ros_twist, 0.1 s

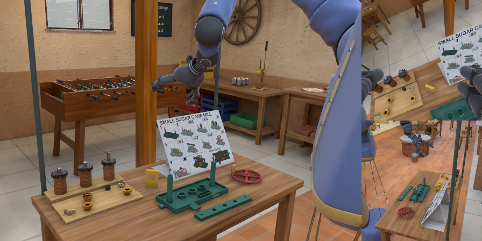R 687 -337 449, 64 -46 -62, -73 -62 -30, 130, tips 0 -77 176, 15 75 178, -15 75 178. Base. Camera 220 802 685, 34 -90 -27, -93 -36 3

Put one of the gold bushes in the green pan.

twist: {linear: {x: 0.110, y: 0.030, z: -0.197}, angular: {x: 0.10, y: 0.35, z: 0.55}}
gripper: {position: 0.114}
thumb: {thumb_x: 0.000, thumb_y: 0.013, thumb_z: -0.004}
index: {index_x: 0.000, index_y: -0.037, index_z: -0.004}
middle: {middle_x: 0.000, middle_y: -0.037, middle_z: -0.004}
cmd_vel: {linear: {x: 0.000, y: 0.000}, angular: {z: 0.00}}
